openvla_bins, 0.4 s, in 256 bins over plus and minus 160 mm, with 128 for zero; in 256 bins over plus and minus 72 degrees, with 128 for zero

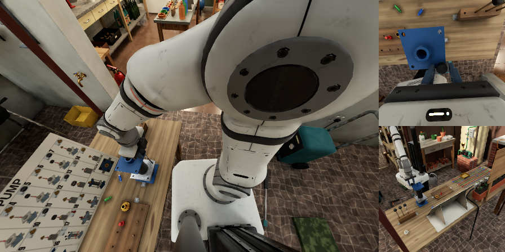R -203 109 540, 0 52 85, 13 -85 52, 35. Base. Camera 788, 0 -52 -85

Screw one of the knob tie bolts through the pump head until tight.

128 128 128 128 95 74 81 128 128 128
